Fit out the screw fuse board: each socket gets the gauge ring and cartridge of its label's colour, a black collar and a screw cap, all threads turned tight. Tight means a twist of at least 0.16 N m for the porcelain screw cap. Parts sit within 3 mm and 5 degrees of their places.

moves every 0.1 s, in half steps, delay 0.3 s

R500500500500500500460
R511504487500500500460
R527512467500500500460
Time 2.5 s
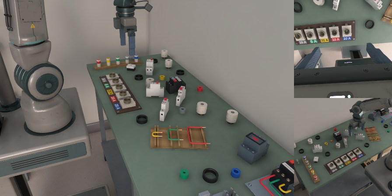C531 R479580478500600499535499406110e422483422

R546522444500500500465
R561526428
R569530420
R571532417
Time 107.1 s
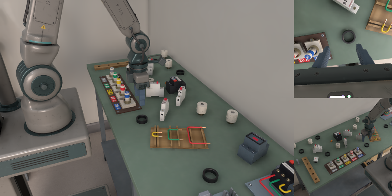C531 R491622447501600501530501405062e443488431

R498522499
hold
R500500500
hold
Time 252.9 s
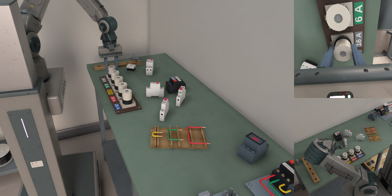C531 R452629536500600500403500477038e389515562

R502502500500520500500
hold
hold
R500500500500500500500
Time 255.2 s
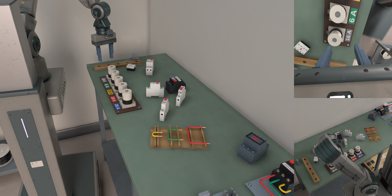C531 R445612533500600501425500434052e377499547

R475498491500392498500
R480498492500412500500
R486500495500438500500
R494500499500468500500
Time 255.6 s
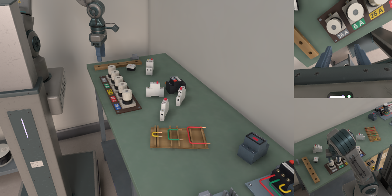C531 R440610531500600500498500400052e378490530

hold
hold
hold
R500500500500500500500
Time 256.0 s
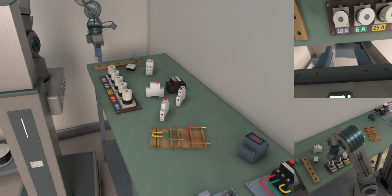C531 R438610530500600500535500406052e378487521

hold
hold
hold
hold
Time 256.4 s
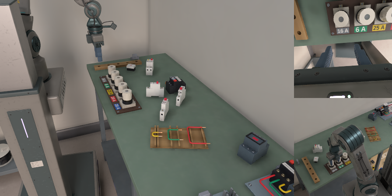C531 R438610531500600500535500407052e378487521

hold
hold
hold
hold
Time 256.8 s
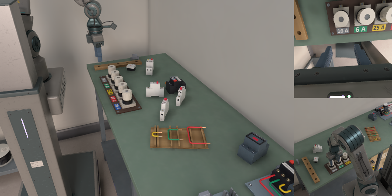C531 R438610531500600500535500406052e378487521

done
